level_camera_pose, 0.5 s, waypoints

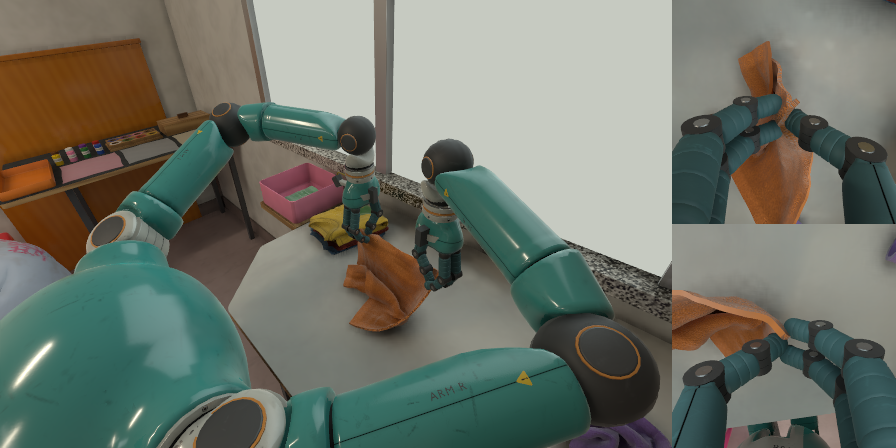R 145 453 463, -1 100 0, 49 1 -87, 0, tips 0 -6 143, 12 8 146, -12 3 145. L 31 455 625, 4 100 3, 77 -5 64, 0, tips 0 8 144, 12 -9 146, -12 -8 145. Base. Camera 598, -4 56 83, 100 8 0
R536613366499600500549501413000t500500500i500500500m500500500 L508614406504600503577495564000t500500500i500500500m500500500 B500500500

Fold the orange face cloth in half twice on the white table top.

R537612366499600501551501414000t500505498i500495498m500498499 L508612406505600503577494564000t500494498i500506498m500504498
